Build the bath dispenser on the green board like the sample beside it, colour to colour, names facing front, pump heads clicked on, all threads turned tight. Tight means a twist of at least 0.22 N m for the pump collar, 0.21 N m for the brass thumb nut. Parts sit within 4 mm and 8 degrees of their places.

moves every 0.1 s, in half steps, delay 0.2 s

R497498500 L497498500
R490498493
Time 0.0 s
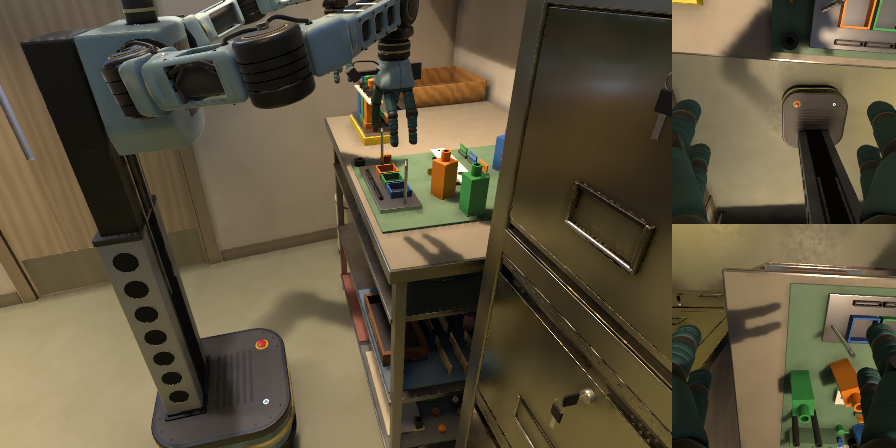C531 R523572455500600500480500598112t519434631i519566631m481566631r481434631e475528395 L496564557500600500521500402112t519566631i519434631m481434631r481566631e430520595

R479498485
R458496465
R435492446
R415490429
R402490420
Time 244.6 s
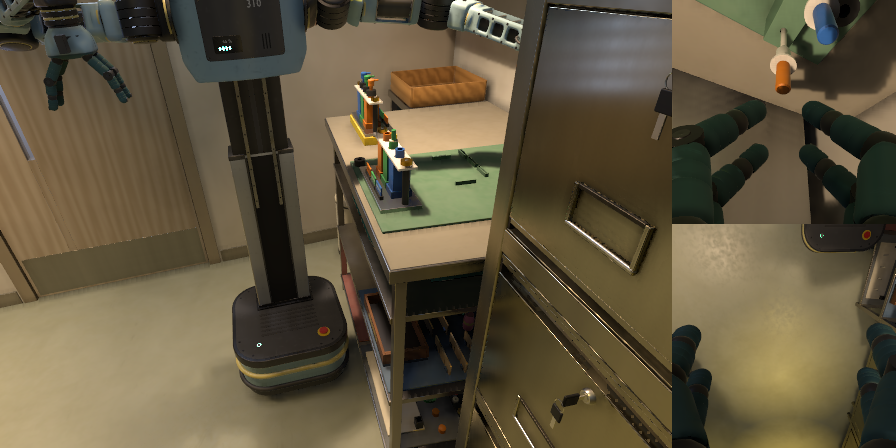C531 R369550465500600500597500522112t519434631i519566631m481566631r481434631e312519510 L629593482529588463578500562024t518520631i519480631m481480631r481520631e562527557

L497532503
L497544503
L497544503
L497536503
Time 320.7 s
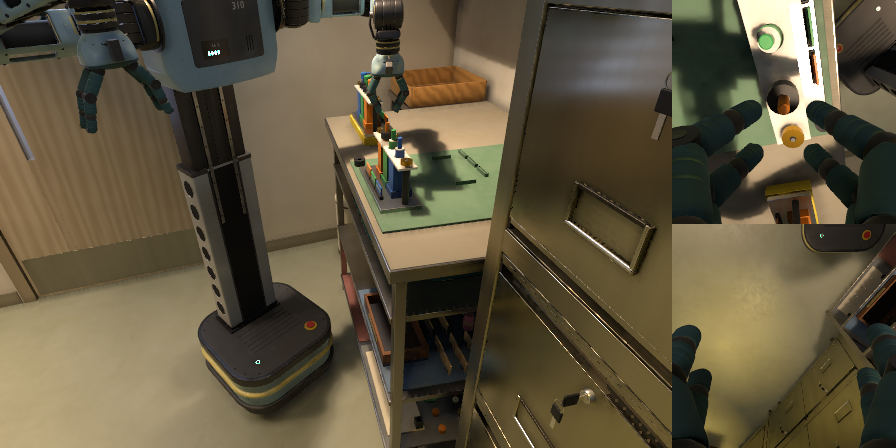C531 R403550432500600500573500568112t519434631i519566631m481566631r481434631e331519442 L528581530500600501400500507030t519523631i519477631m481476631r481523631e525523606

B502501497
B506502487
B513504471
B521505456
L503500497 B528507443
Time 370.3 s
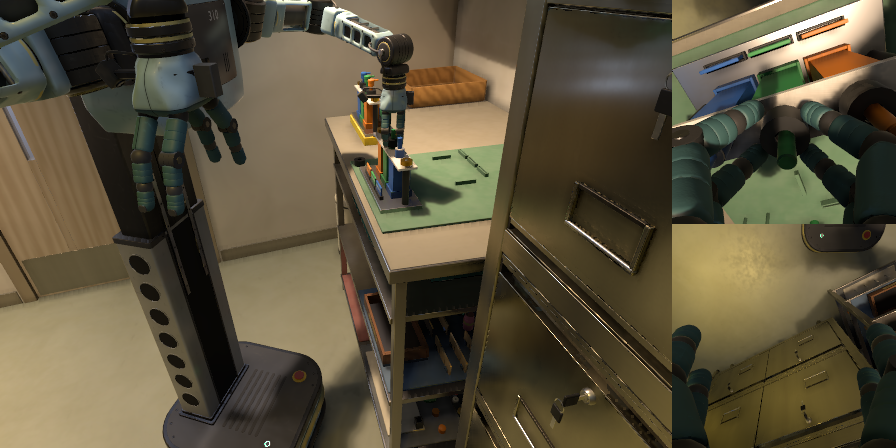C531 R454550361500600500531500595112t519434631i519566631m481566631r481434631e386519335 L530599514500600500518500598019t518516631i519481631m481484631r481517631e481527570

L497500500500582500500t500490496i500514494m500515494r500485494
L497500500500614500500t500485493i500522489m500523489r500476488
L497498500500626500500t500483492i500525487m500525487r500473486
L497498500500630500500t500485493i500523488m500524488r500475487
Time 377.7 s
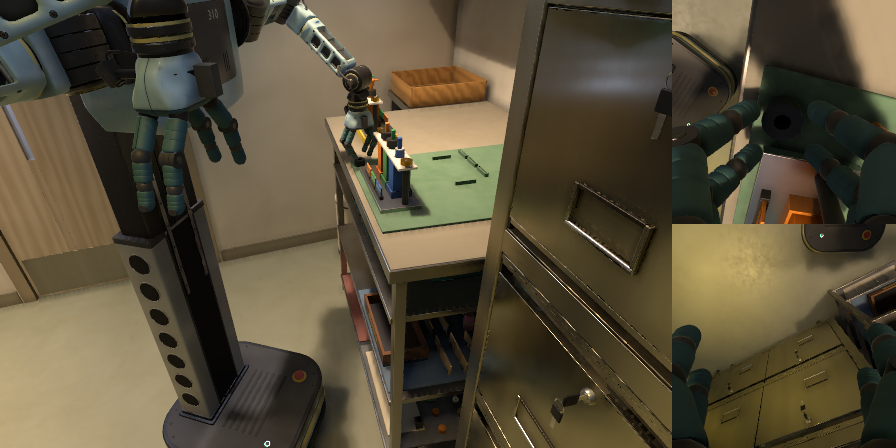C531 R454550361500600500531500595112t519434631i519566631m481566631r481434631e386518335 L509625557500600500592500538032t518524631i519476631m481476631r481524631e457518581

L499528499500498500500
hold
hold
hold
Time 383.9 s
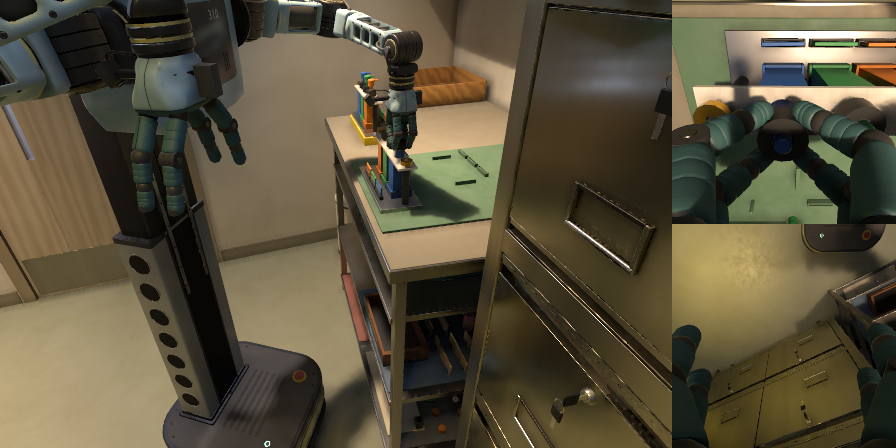C531 R454550361500600500531500595112t519434631i519566631m481566631r481434631e386518336 L533596499500600500486500599012t519513630i519485630m481486630r481513631e491529562

Li501512495m501515494r501486494
Lt499492497i501513495m501516493r501485494
L499500501i501513495m501516493r501485493
L499502501
L499506501
L497506500
L497508500
L497508500
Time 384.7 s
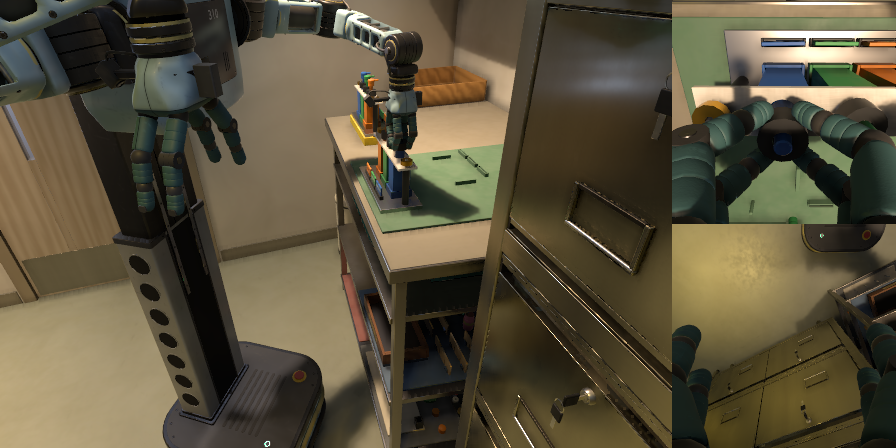C531 R454550361500600500531500595112t519434631i519566631m481566631r481434631e386518336 L533597499500600500486500599012t519513630i519485630m481486630r481513630e491529562

hold
L499504501
hold
hold
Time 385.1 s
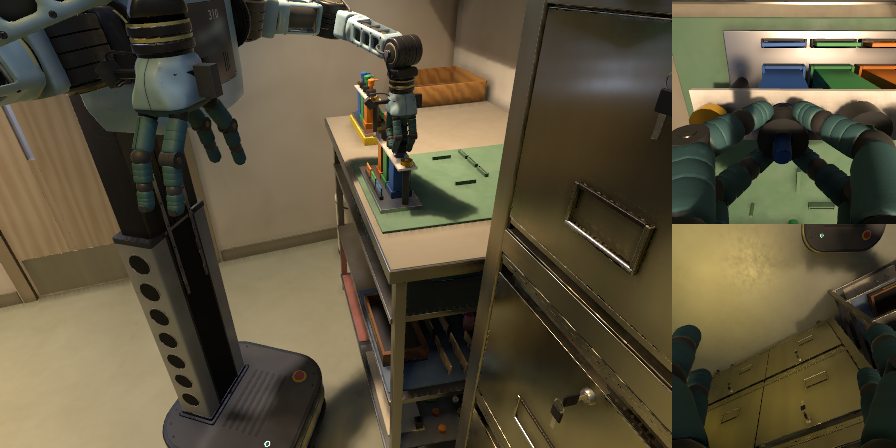C531 R454550361500600500531500595112t519434631i519566631m481566631r481434631e386518336 L533598499500600500486500599012t519513630i519485630m481486630r481513630e491530562

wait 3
L499500501500506500500
L497500500500544500500
L497500500500588500500i501513495m501516493r501485494
L497500500500624500500
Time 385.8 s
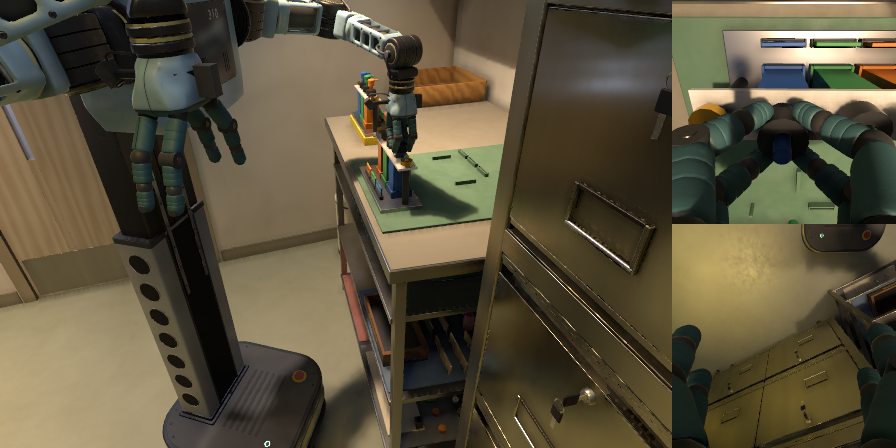C531 R454550361500600500531500595112t519434631i519566631m481566631r481434631e386518336 L533598499500600500487500599012t519513630i519485630m481486630r481513630e491530562

L499500501500640500500t500491496i501514494m501517492r501484493e503492500
L499500501500644500500t500489496i501517494m501519491r501481492
L499500501500644500500t499488495i501519492m501521490r501479490
L499500501500644500500t499487495i501521491m501523489r501478489
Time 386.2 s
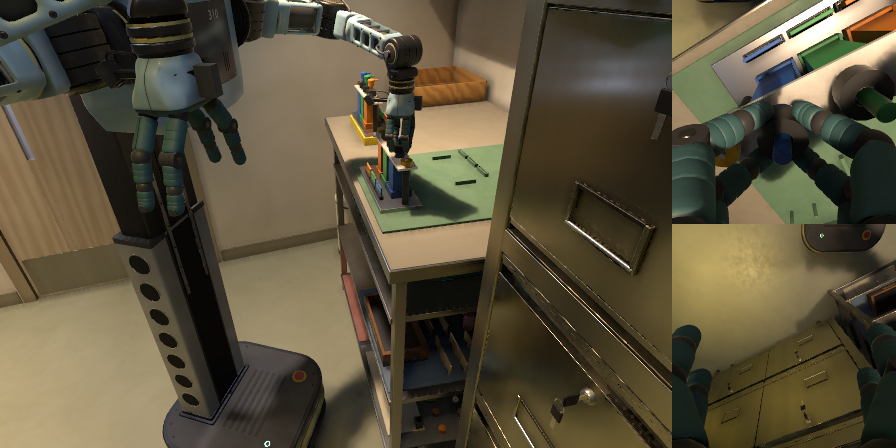C531 R454550361500600500531500595112t519434631i519566631m481566631r481434631e386518336 L533598499500600500543500590012t519513630i519485630m481486630r481513630e491529562

L499500501500644500500i501520491m501522489r501479489
L499500501500644500500t499489495i501519492m501521490r501479490
L499500501500644500500i501517493m501519491r501480491
L499500501500644500500t499490495i501516493m501518491r501482491
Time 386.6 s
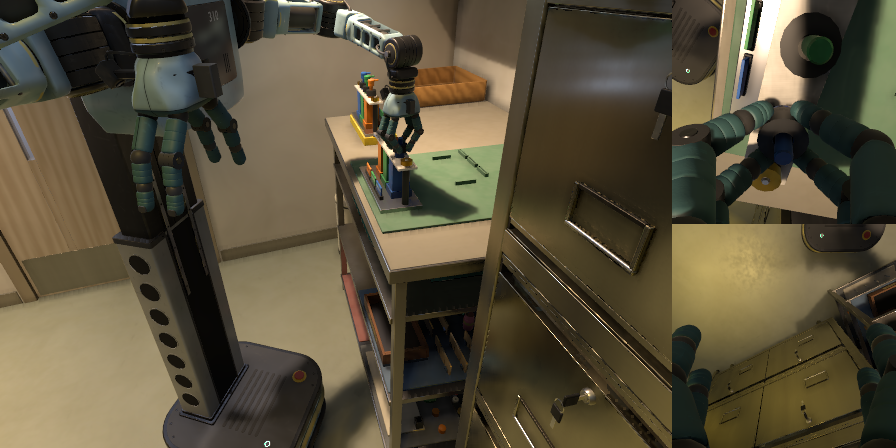C531 R454550361500600500531500595112t519434631i519566631m481566631r481434631e386519335 L533598499500600500595500530011t519512630i519485630m481487630r481513630e491529562

L499500501500644500500t499491496i501516494m501518492r501482492e503494497
L499500501500644500500i501516493m501518492r501482492
L499500501500642500500t499490496i501518492m501519491r501481491
L499502501500644500500t499489496i501519492m501520491r501480491
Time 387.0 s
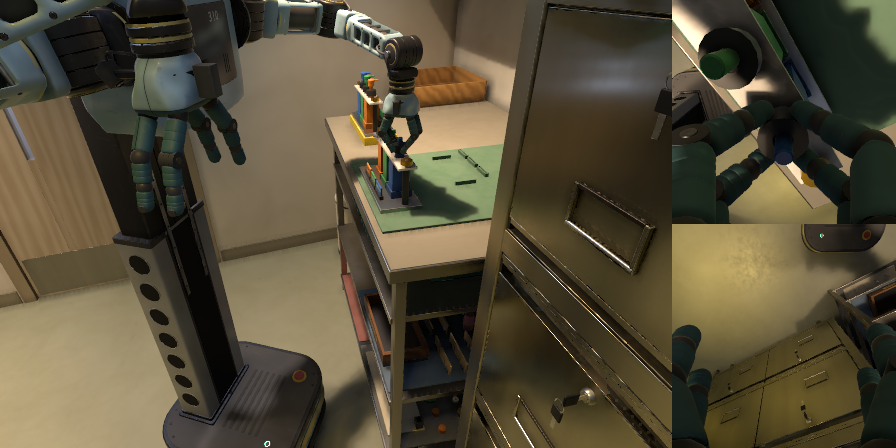C531 R454550361500600500531500595112t519434631i519566631m481566631r481434631e386519335 L533598499500600500587501451011t519512630i519485630m481487630r481513630e491529562

L499502501500644500500i501518492m501520490r501480491
L500500503500644500500i501518492m501520491r501481491
L500500503500644500500t499490496i502517493m501519491r501481491
L500500503500644500500i502516493m502518491r502482492e501490501
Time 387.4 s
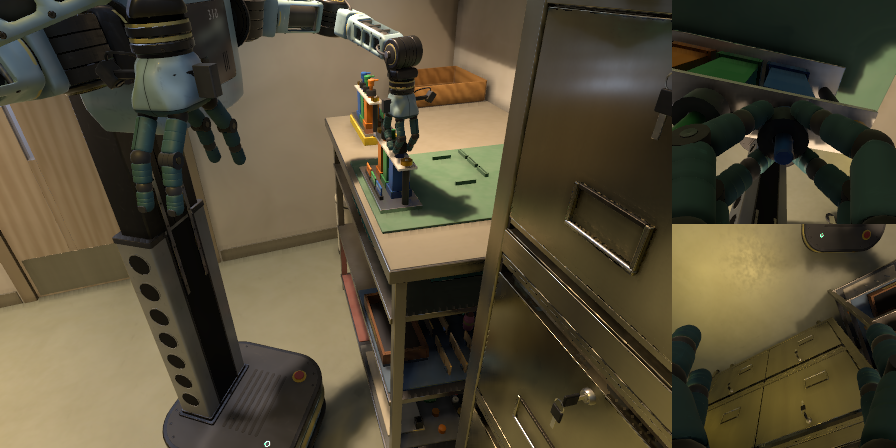C531 R454550361500600500531500595112t519434631i519566631m481566631r481434631e386518336 L533599499500600501524501403011t519512630i519485630m481487630r481513630e492528561

L500502503500644500500t499491496i502515494m502517492r502483492
L500500503499644501500i502515494m502517492r502483492
L500500503499644501500i502515494m502517493r502483493
L499500501499644501500i502515493m502517492r502483492
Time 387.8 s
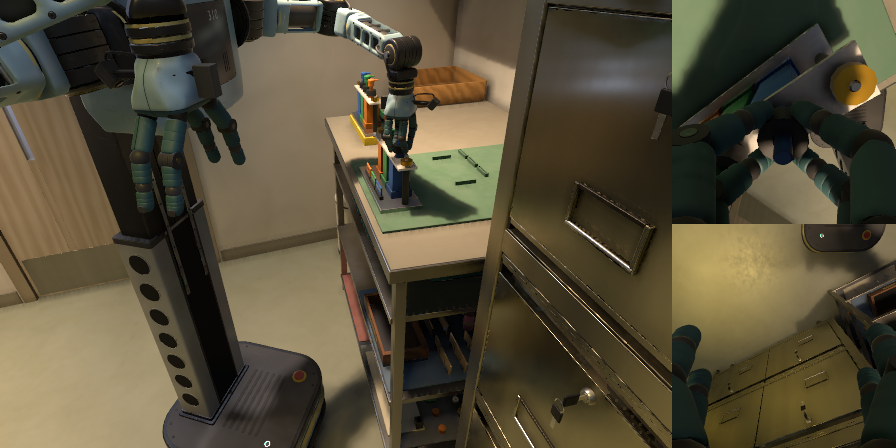C531 R454550361500600500531500595112t519434631i519566631m481566631r481434631e386519335 L533599499500600501445501416011t519512630i519485630m481487630r481513630e492527562

L499502501500644500500i502516493m502517492r502482492
L499502501500644500500i502516493m502517492r502482492
L499500501500644500500i502516493m502518491r502482491
L499500501500644500500t499490496i502516493m502518491r502481491e503494497
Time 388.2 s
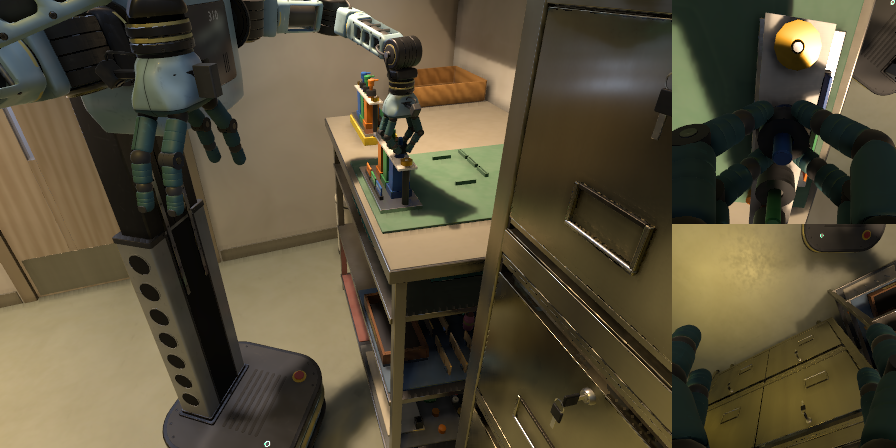C531 R454550361500600500531500595112t519434631i519566631m481566631r481434631e386519335 L533599499500600500401500483011t519512630i519485630m481487630r481513631e492527562

L499500501500636500500i502517493m502518491r502481491
L499500501500598500500i502517493m502518491r502481491
L499500501500554500500i502517493m502518491r502481491
Li502517493m502518491r502481491
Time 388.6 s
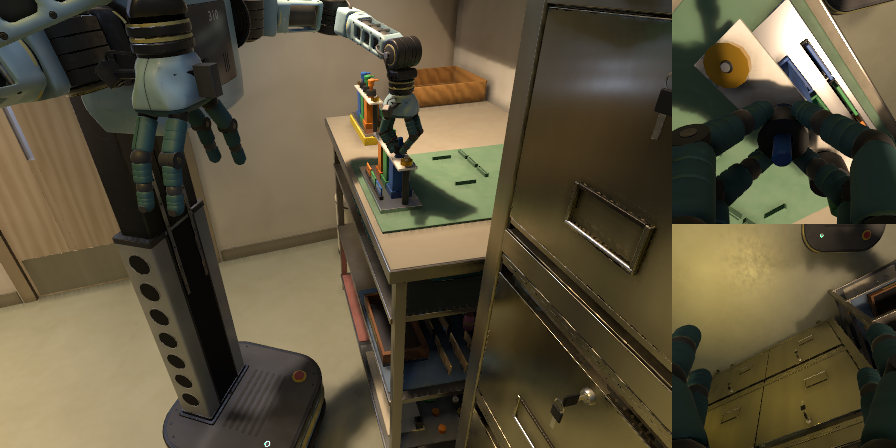C531 R454550361500600500531500595112t519434631i519566631m481566631r481434631e386519335 L533599499500600500420500560011t519512630i519485630m481487630r481513630e492527562

Lt499494498i502511496m502512495r502487495
Li502511496m502512495r502487495
Li502511496m502512495r502487495
Lt499497498i501506498m501507497r501493497
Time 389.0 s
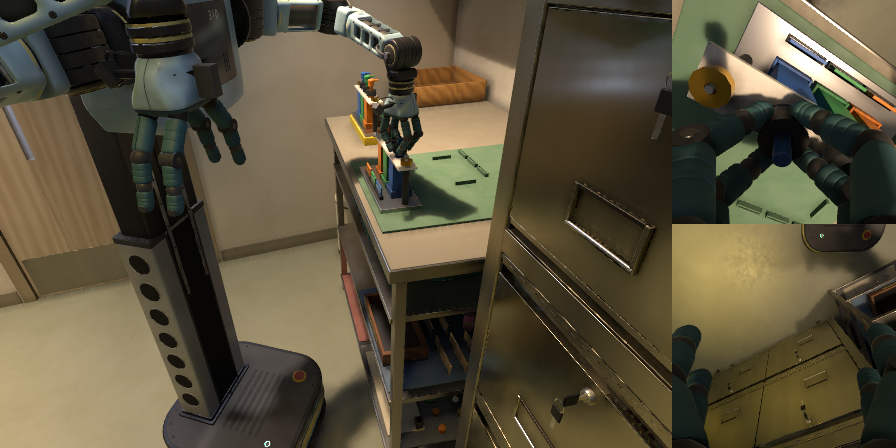C531 R454550361500600500531500595112t519434631i519566631m481566631r481434631e386519336 L533599499500600500436500577011t519512630i519485630m481487630r481513630e492526562

L499500499t500499500i500501500m500501500r500499500
Lt500502500i500498500m500498500r500502500
Lt500504500i500496500m500496500r500504500
L500502500500476500500t500508500i500492500m500492500r500508500
L499502501500432500500t499509500i500491500m500491500r500509499
L499500501500390500500t499508501i500496501r500507500
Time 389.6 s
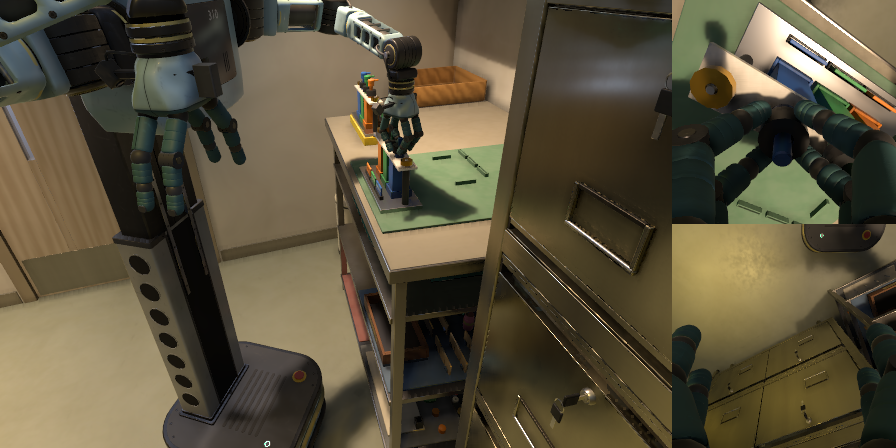C531 R454550361500600500531500595112t519434631i519566631m481566631r481434631e386519336 L533599499500600500436500577016t519515630i519483631m481485630r481516631e492527562

L499498501500366500500t499503500i500499500m500497500r500503500
L499498501500358500500
L499498501501356499500t500499500r500499500e503500497
L499500501501356499500
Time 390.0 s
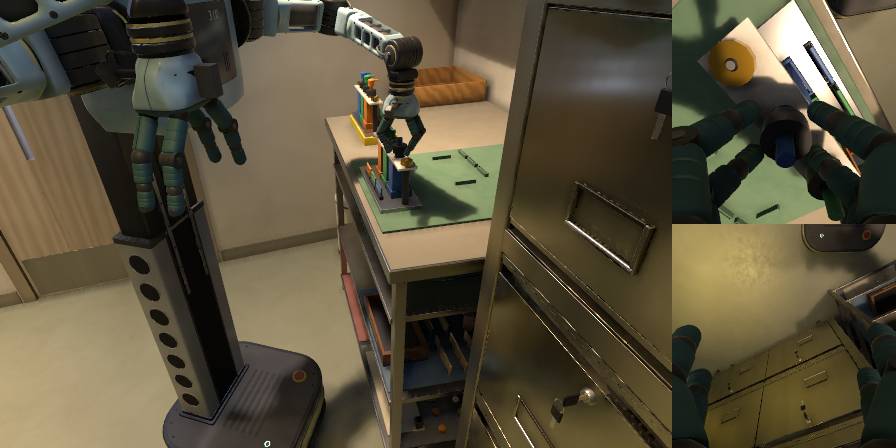C531 R454550361500600500531500595112t519434631i519566631m481566631r481434631e386519336 L533599499500600500404500528031t518524631i519477631m481477630r481524631e492527561

L497500500501356499500
L497500500499356499500
L497498500499356499500
L497498503500356497500
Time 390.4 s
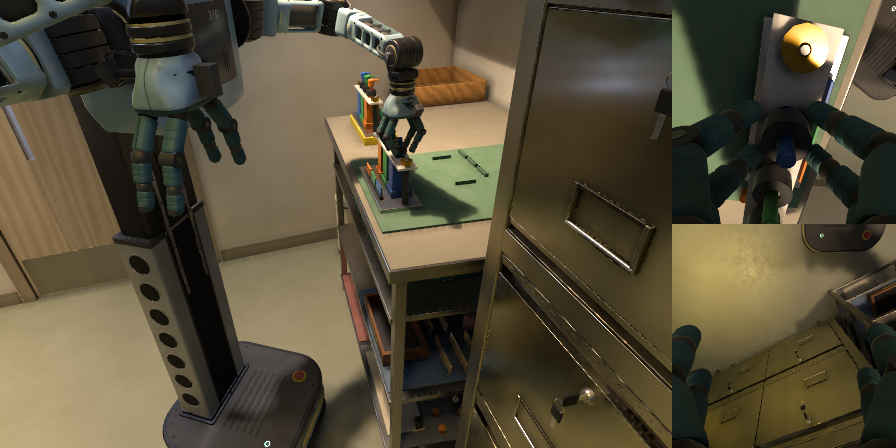C531 R454550361500600500531500595112t519434631i519566631m481566631r481434631e386519336 L533599499500600501409500458030t518523631i519477631m481477630r481523631e492527561

L497498503501356499500e503498497
L499500501500356500500
L500500500500356500500
L499500501500356500500
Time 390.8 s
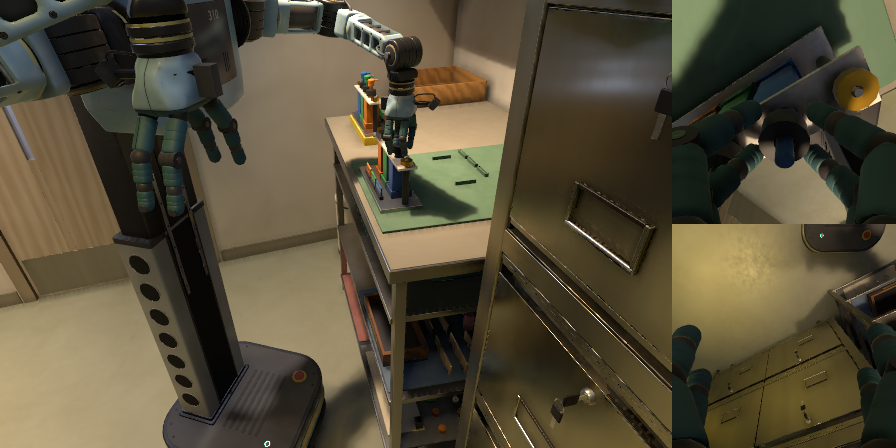C531 R454550361500600500531500595112t519434631i519566631m481566631r481434631e386519336 L533599499500600501479501402030t518523631i519477631m481477630r481523631e492528562

L497498500501356499500
L497498500501356499500
L497498500501356499500
L499500501500356500500e503498497
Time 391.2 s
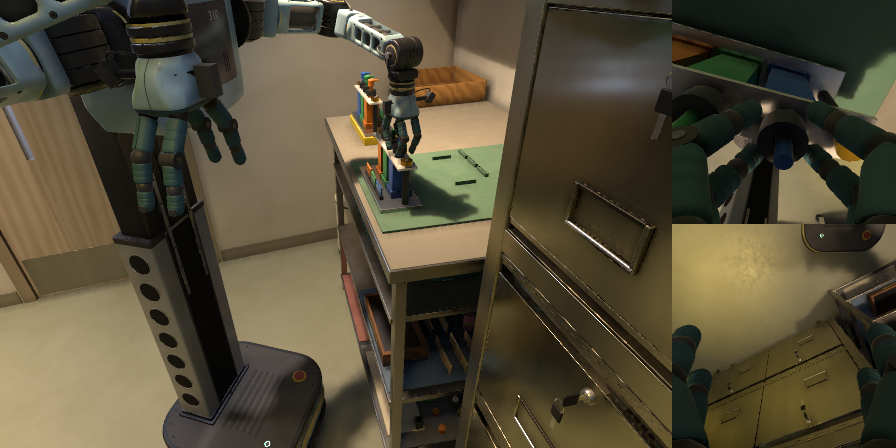C531 R455550361500600500531500595112t519434631i519566631m481566631r481434631e386519336 L533599499500600500548501413030t518523631i519477631m481477630r481523631e492528562

L499500501499356499500
L499500501499356499500
L497500500500356500500
L497498500500356500500
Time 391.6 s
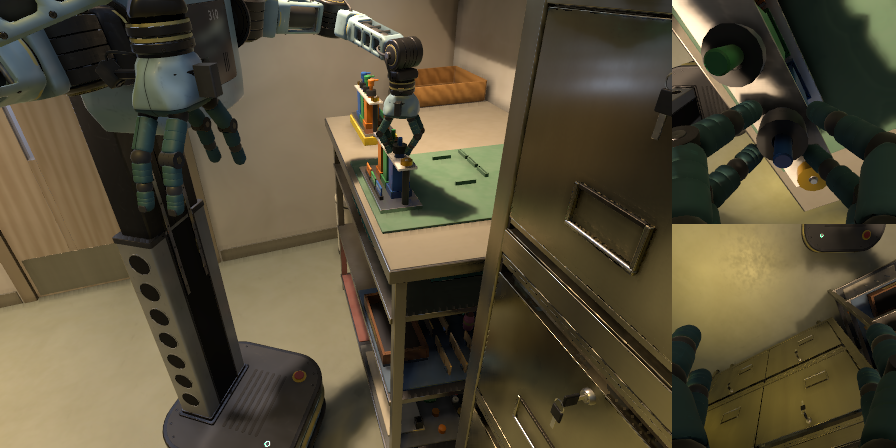C531 R454550361500600500531500595112t519434631i519566631m481566631r481434631e386519336 L533599499500600500597500476030t518523631i519477631m481477630r481523631e492529562

L499498501500356500500
L499500501501354499500
L499500501500354500500
L497500500500380500500e503500497
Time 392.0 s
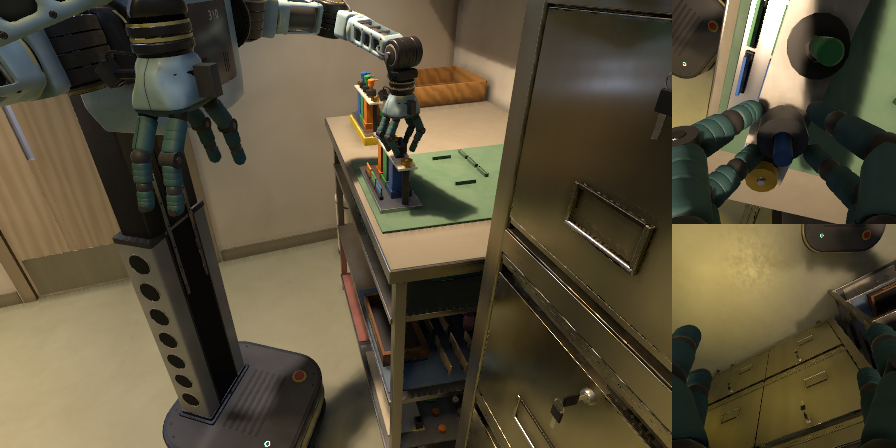C531 R454550361500600500531500595112t519434631i519566631m481566631r481434631e386519336 L533599499500600500584500555030t518523631i519477631m481477630r481523631e491529562

L497500500500424500500
L499498501
hold
hold
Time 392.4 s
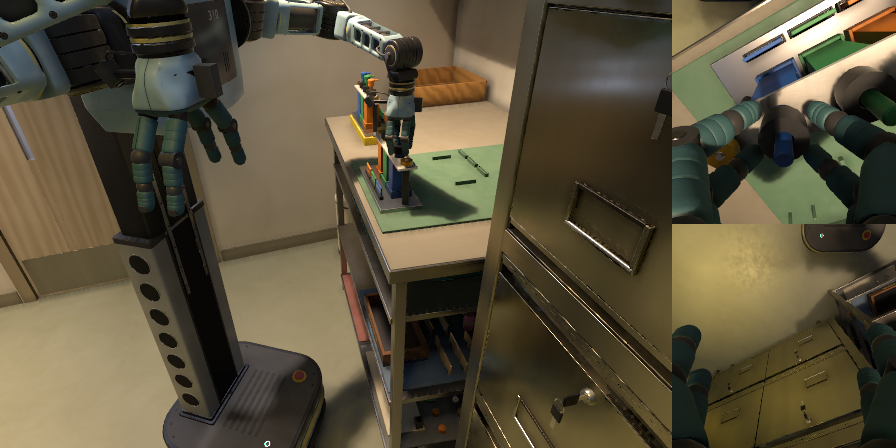C531 R454550361500600500531500595112t519434631i519566631m481566631r481434631e386519336 L533599499500600501526500597030t518523631i519477631m481477630r481523631e491530562

hold
L499498501t500495500i500505500m500505500r500495500
L497496500t500499500i500502500m500501500r500498500
L497494500t500493498i500511497m500510497r500489497
L497492500499508499500t500496500i500504500m500504500r500496500
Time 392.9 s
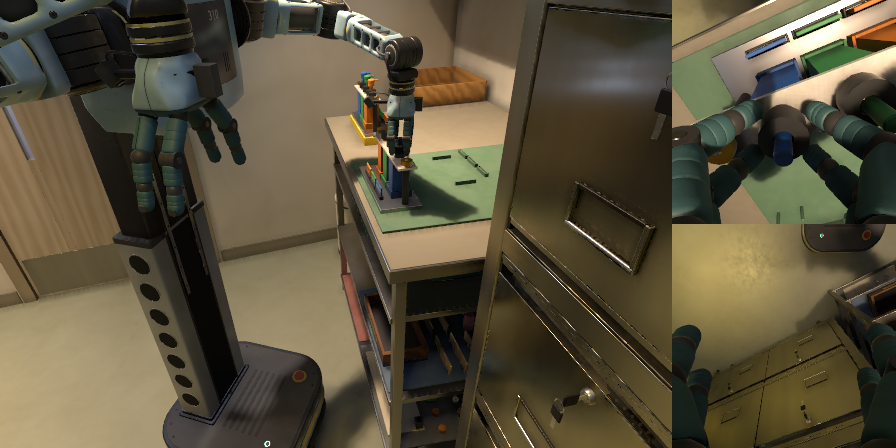C531 R454550361500600500531500595112t519434631i519566631m481566631r481434631e386519336 L533599499500600500524500597025t518520631i519480631m481479630r481521631e491529562

L499494501499546499500m500503501r500496501
L499496501500590500500t500498501i500497501m500501502r500501501
L499498501500624500500t500503500m500502501r500503500
L499500501500638500500t500499500i500503500m500502500r500497499
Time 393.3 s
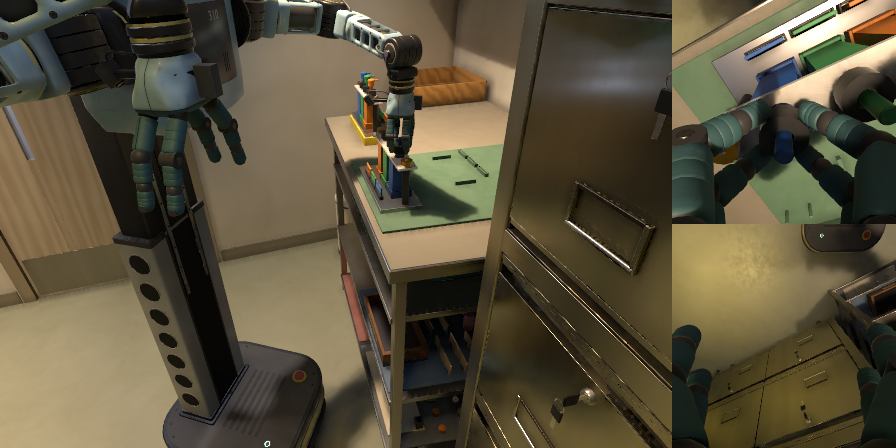C531 R454550361500600500531500595112t519434631i519566631m481566631r481434631e386519336 L533598499500600500536500593018t518517631i519483631m481483630r481517631e491529562

L499500501500644500500t500492497i500514495m500512495r500486495
L497500500500644500500t500484494i500524490m500521490r500476490e504494496
L497500500500644500500t500483493i500527487m500524488r500475488
L499498501500644500500m500521489
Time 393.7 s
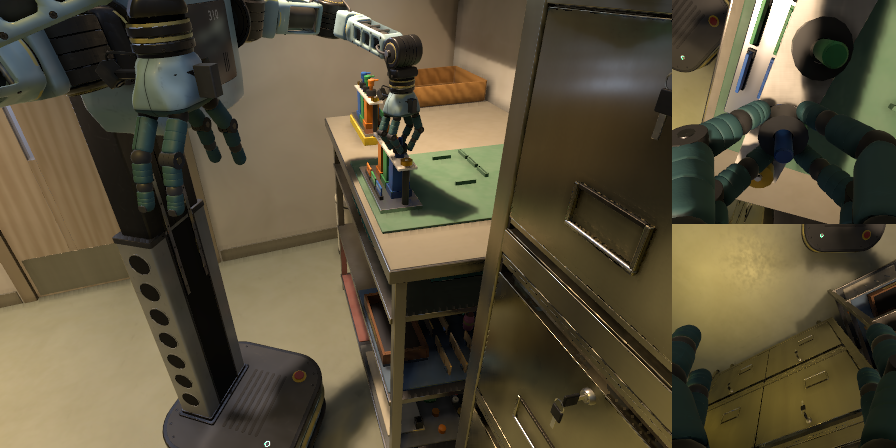C531 R455550361500600500531500595112t519434631i519566631m481566631r481434631e386519335 L533598499500600500591500542015t519515630i519484631m481486630r481514630e491529562

L499498501500646500500r500479489
L499498501500646500500
L499498501499644499500
L499498501499644499500
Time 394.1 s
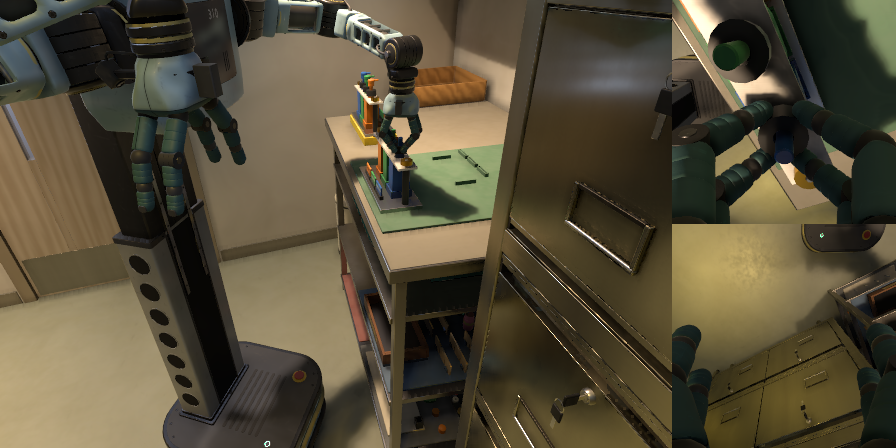C531 R454550361500600500531500595112t519434631i519566631m481566631r481434631e386518336 L533598499499600500588501452012t519513630i519485630m481488629r481511629e491529562

L500498503499644499500e501490501
L500498503500644500500
L501498501500644500500
L500498500500644500500
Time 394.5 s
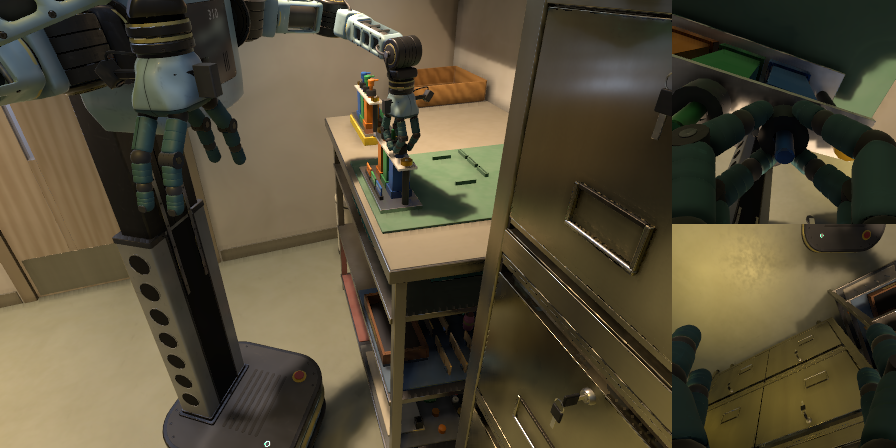C531 R454550361500600500531500595112t519434631i519566631m481566631r481434631e386518336 L533599499500600500535500406012t519513630i519485630m481489629r481511629e491528562

L500498500500646500500
L500498500500640500500
L500498500500614500500
L500498500500584500500
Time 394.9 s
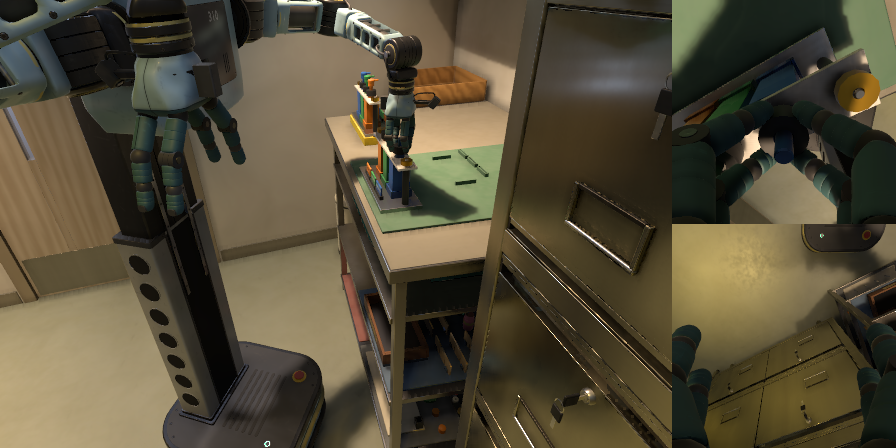C531 R454550361500600500531500595112t519434631i519566631m481566631r481434631e387519335 L533599499500600500455500411012t519513630i519485630m481489629r481511629e492528562

L500498500500562500500
L500498500500552500500
L500498500500548500500
L499498499500552500500
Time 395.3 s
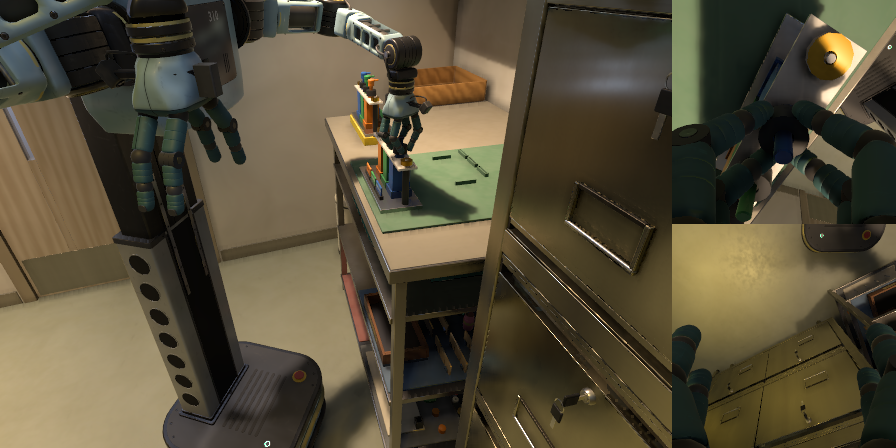C531 R454550361500600500531500595112t519434631i519566631m481566631r481434631e387519335 L533599499500600500418500443012t519513630i519485630m481489629r481511629e492528562

L499498499500578500500e503494497
L499498499500608500500
L499498499500632500500i501525487m501519491
L499498499500640500500
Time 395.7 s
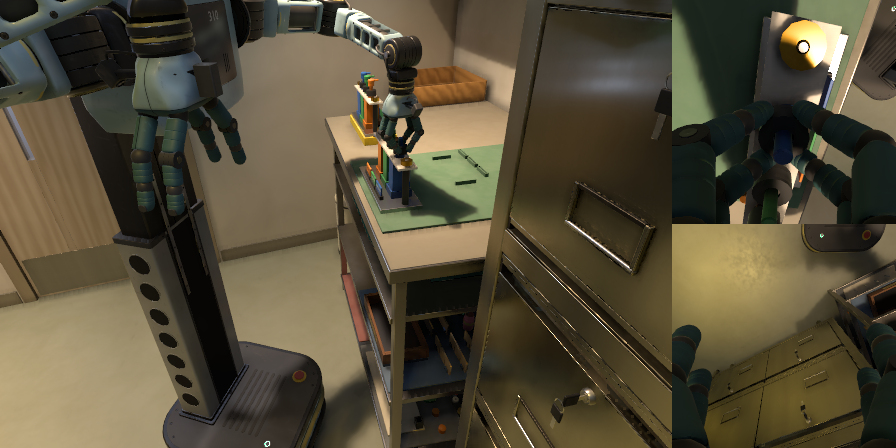C531 R455550361500600500531500595112t519434631i519566631m481566631r481434631e386519335 L533599499500600500403500476012t519513630i519485630m481489629r481511629e492528562

L499498499500644500500
L499498499500636500500
L499498499500600500500
hold
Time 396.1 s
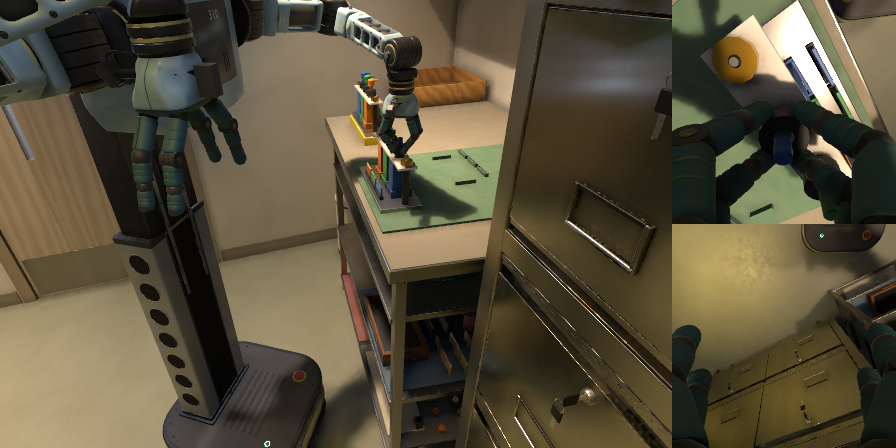C531 R455550361500600500531500595112t519434631i519566631m481566631r481434631e386518336 L533599499500600500414500552012t519513630i519485630m481489629r481511629e492527562

hold
hold
hold
Li501526486m501518490r501480489
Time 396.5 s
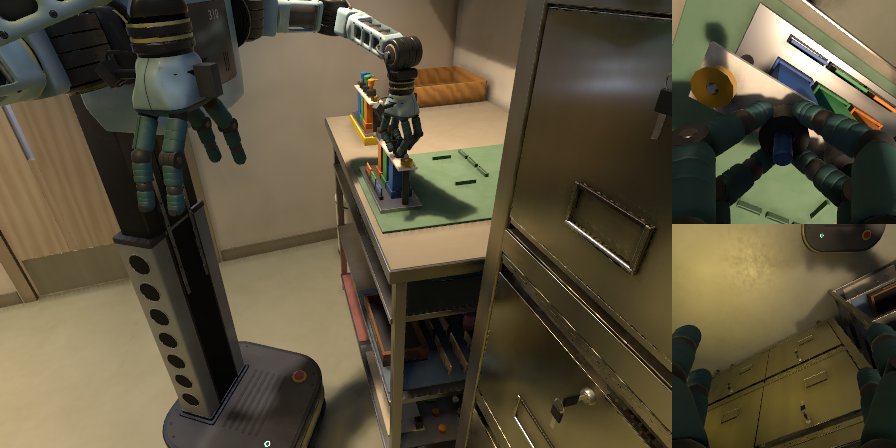C531 R455550361500600500531500595112t519434631i519566631m481566631r481434631e386518336 L533599499500600500436500577012t519513630i519485630m481489629r481511629e492527562

Lt499493497i501514494m501509496r501489495
Lt500499500i500499500m500500501r500499500
Lt500502500i500498500m500498500r500502500
Lt500504500i500496500m500496500r500504500
L496498499500476500500t500507500i500494500m500492500r500508500
L496498499500434500500t499508500i500493500m500490500r500510500e504496496
L497498500500392500500t499508501i500496500m500491501r500511501
L497498500500368500500t499503501m500495501
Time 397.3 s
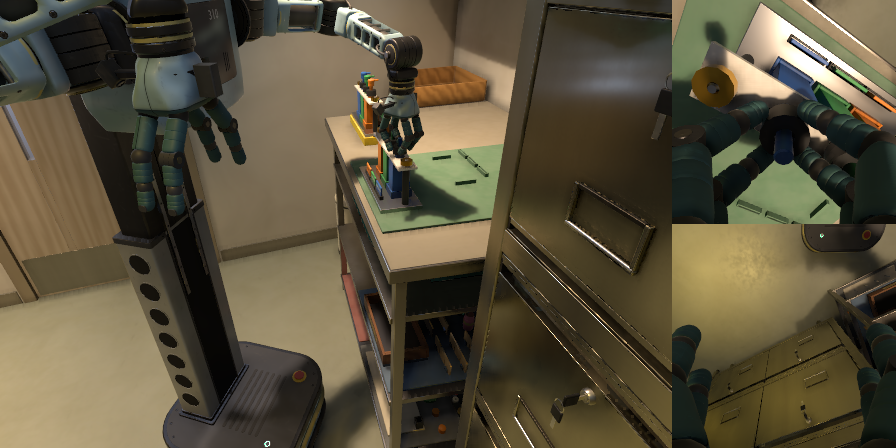C531 R455550361500600500531500595112t519434631i519566631m481566631r481434631e386518336 L533599499500600500434500575021t520518630i519481630m481485630r481515630e492527562

L499500501500358500500m500498501r500502501
L499500501500356500500r500499501
L499500501500356500500t500499500
L499500501500356500500
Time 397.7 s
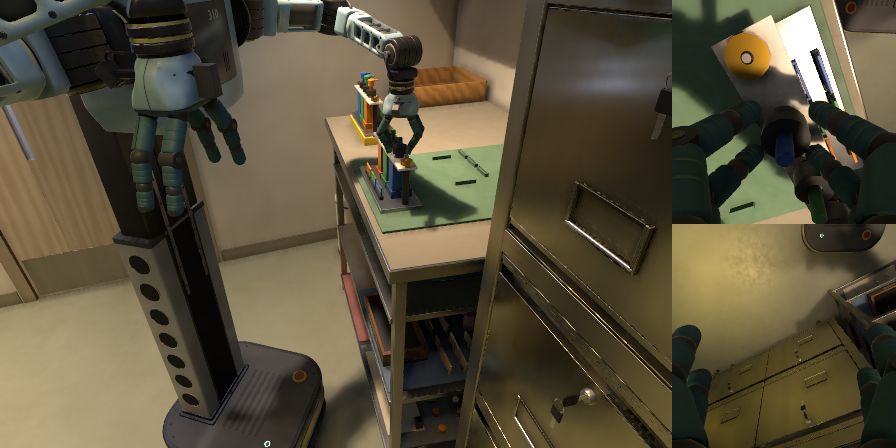C531 R454550361500600500531500595112t519434631i519566631m481566631r481434631e386518336 L533598499500600500402500519031t519524631i519477631m481477631r481525631e492527561

L497500503500356500500i500500501e500500500
L497498503501356499500
L499498501501356499500
L497498500500358500500
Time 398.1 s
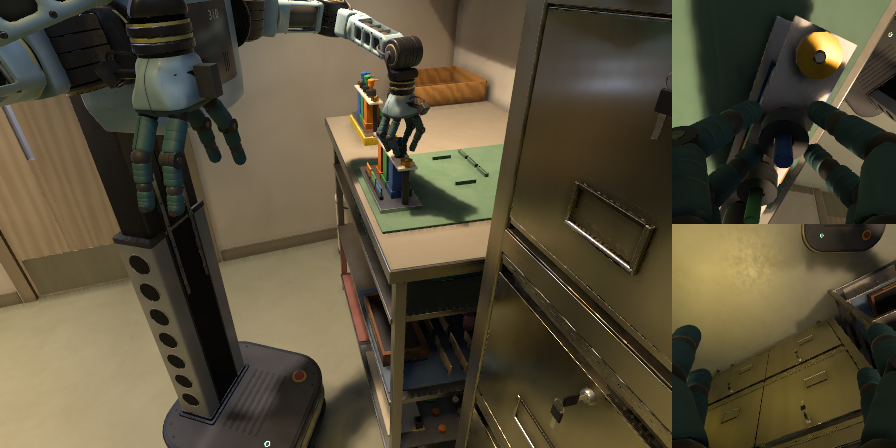C531 R455550361500600500531500595112t519434631i519566631m481566631r481434631e386518336 L533599499499600500419500441031t519524631i519477631m481477631r481523631e492528561

L497500500500358500500
L497500500500356500500e501500499
L499500501500356500500
L499498501500356500500
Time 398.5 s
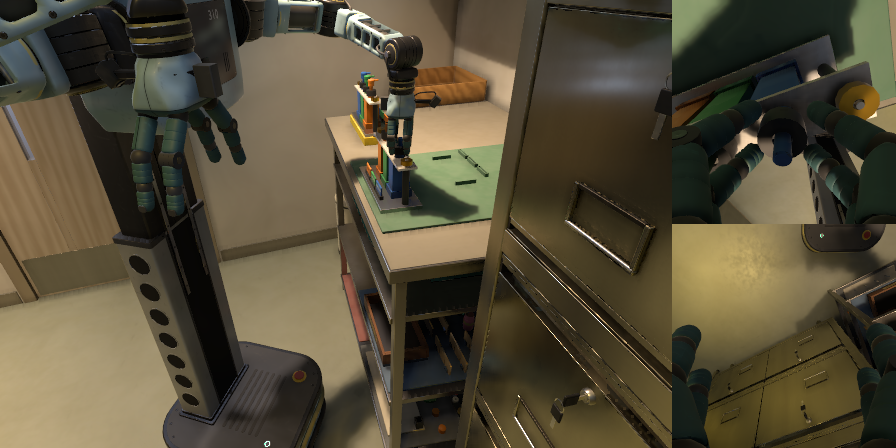C531 R454550361500600500531500595112t519434631i519566631m481566631r481434631e386519336 L533599499500600500488500401031t519523631i519477631m481477631r481523631e492528562

L499498501500356500500
L497500500500356500500
L497500500501356499500
L499498501501356499500e503498497
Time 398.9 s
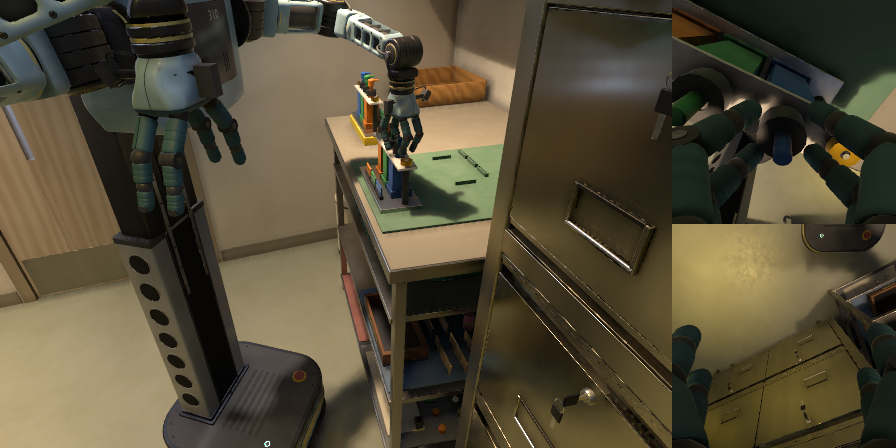C531 R454550361500600500531500595112t519434631i519566631m481566631r481434631e386519336 L533599499499600500564500423031t519523631i519477631m481477631r481523631e491528562

L499498501500358500500
L499498501500358500500
L497500500500356500500
L497500500500356500500
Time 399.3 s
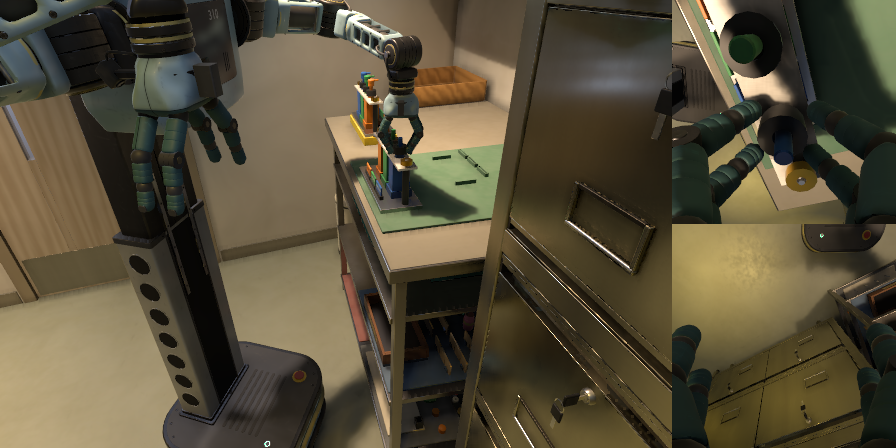C531 R454550361500600500531500595112t519434631i519566631m481566631r481434631e386518336 L533599499500600500600500495031t519523631i519477631m481477631r481523631e491529562

L497500500500356500500
L499498501500356500500
L499498501500382500500
L499500501500424500500
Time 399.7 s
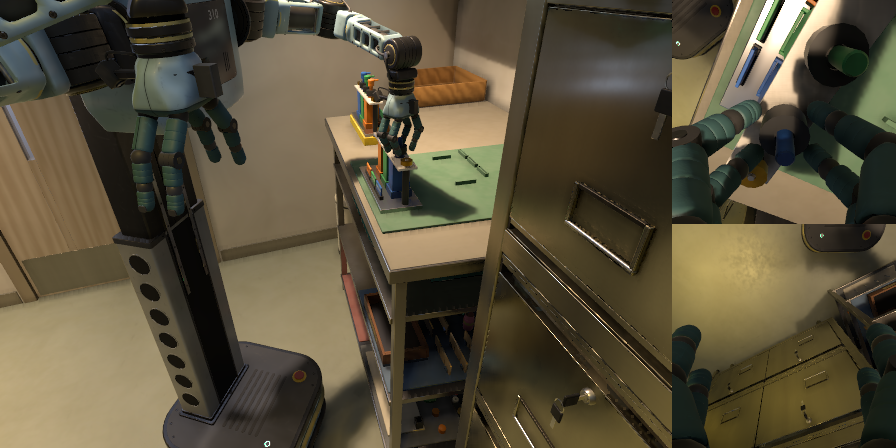C531 R454550361500600500531500595112t519434631i519566631m481566631r481434631e386518336 L533599499500600500572500569031t519523631i519477631m481477631r481523631e491529562

Le503492500
hold
hold
hold
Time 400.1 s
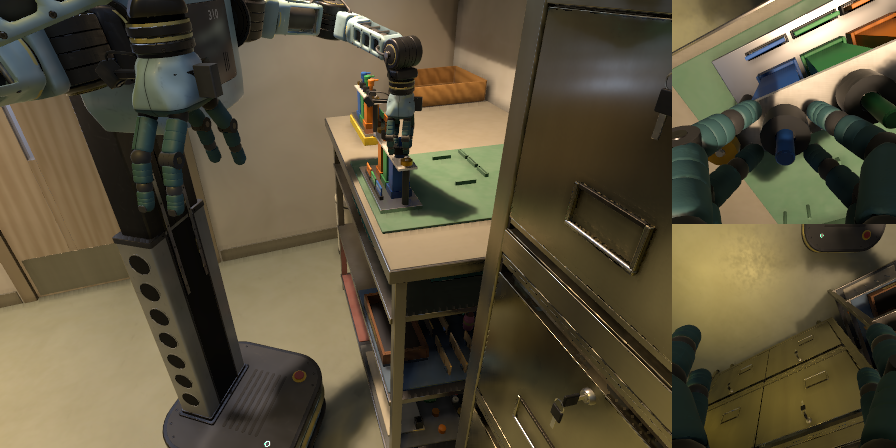C531 R454550361500600500531500595112t519434631i519566631m481566631r481434631e386519336 L533599499500600500527500596031t519523631i519477631m481477631r481523631e491530562

hold
Lt500494500i500506500m500505500r500495500
Lt500490500
Lt500495500i500506500m500505500r500494500
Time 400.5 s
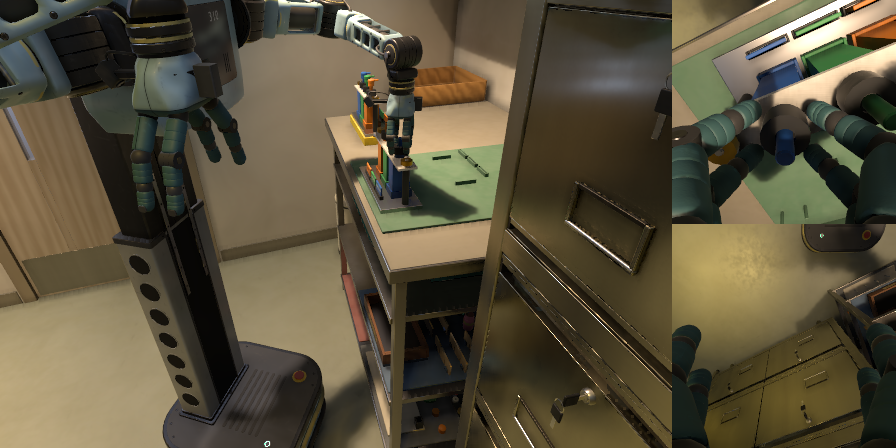C531 R454550361500600500531500595112t519434631i519566631m481566631r481434631e386519335 L533599499500600500526500596030t519523631i519477631m481477631r481523631e491529562

L497498500500508500500t500495500i500506500m500505500r500494500
L497498500500546500500t500501500m500505500r500495500
L497500500500590500500t500497499i500505498m500504499r500496499
L499500501500624500500t500493497i500511495m500509496r500490496
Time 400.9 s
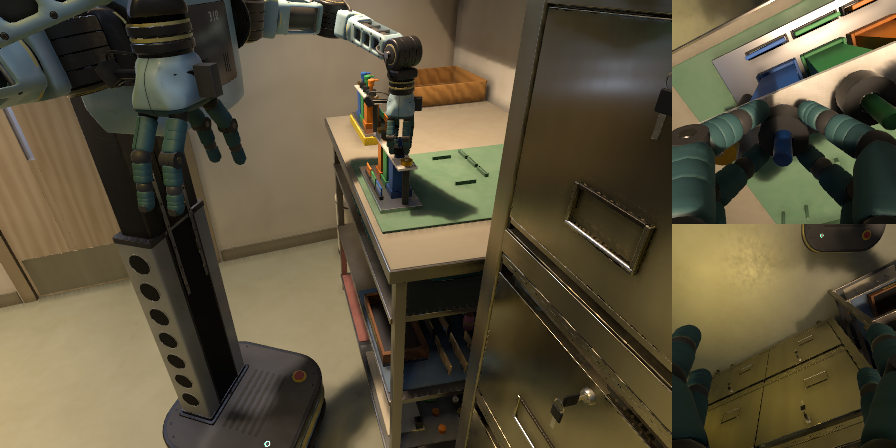C531 R454550361500600500531500595112t519434631i519566631m481566631r481434631e386519335 L533599499500600500529500596018t519517631i519483632m481482631r481517631e491529562

L499500501500638500500t500488496i500517493m500514494r500484493
L499500501500642500500t500487495i500520491m500517492r500481491
L497498500500644500500t500487494i500522489m500518491r500479489
L497498500500644500500t499486494i500524488m500520490r500478489
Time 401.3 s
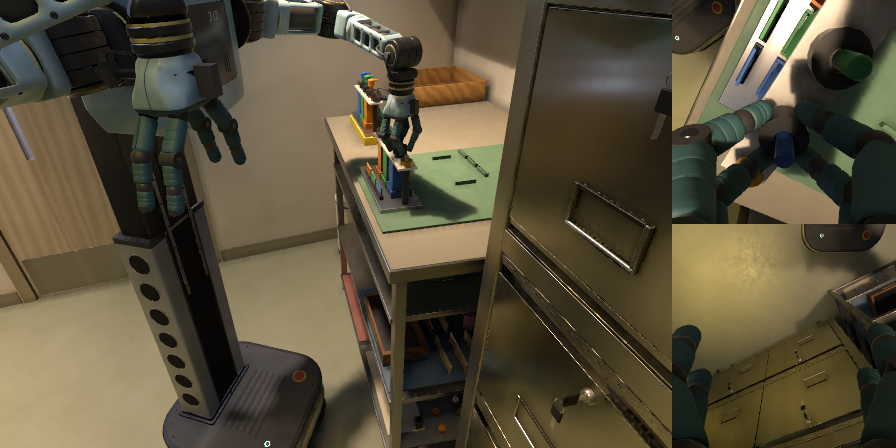C531 R455550361500600500531500595112t519434631i519566631m481566631r481434631e386519335 L533599499500600500582500557012t519514630i519485631m481487630r481514630e491529562

L497498500500644500500t499486494i500525487m500520490r500478489
L497498500499644499500t499485494i500526487m500521490r500477489e501494499
L497498500499644499500
L499496501500644500500
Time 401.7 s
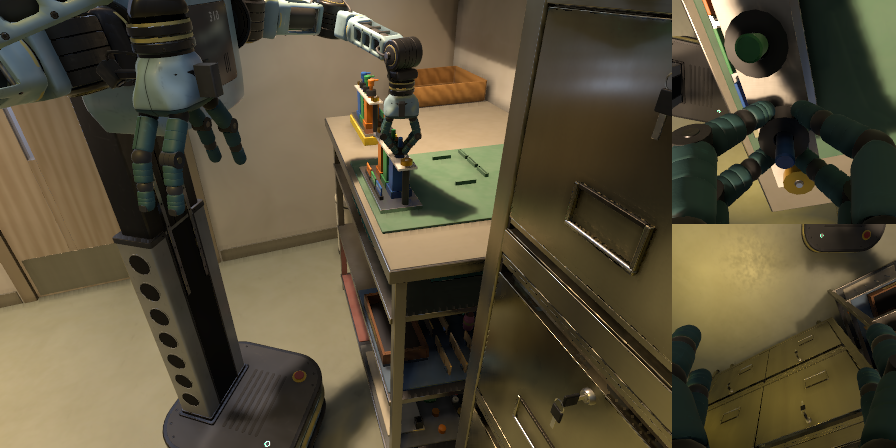C531 R455550361500600500531500595112t519434631i519566631m481566631r481434631e386519335 L533599499500600500598500479010t519512630i519486630m481488629r481512630e491529562

L500498500500644500500t499487494i500524488m500520490r500479489
L500498500500644500500t499488494i500522489m500518491r500480490
L500498500500644500500t499489495i500521490m500517492r500482491
L497498500500644500500i500520491m500516493r500483492e503494497
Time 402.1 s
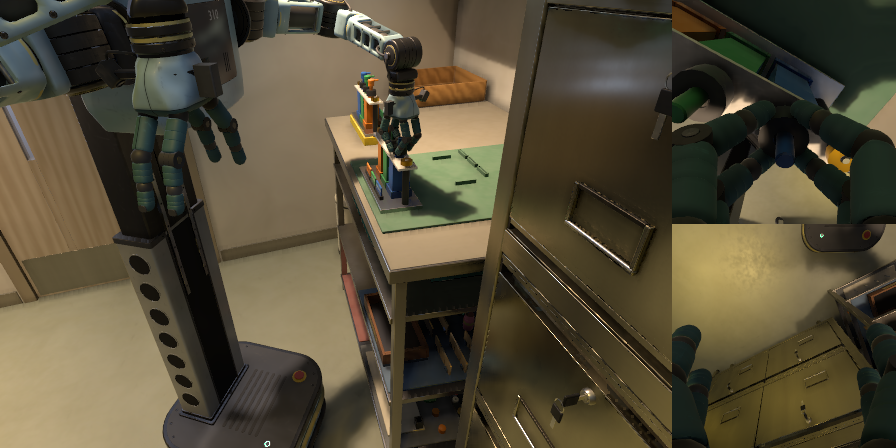C531 R454550361500600500531500595112t519434631i519566631m481566631r481434631e386519336 L533599499500600500552500414009t519512630i519486630m481488629r481512630e491529562

L497498500500644500500
L499498499500644500500
L500498500500644500500t499490496
L500498500500644500500
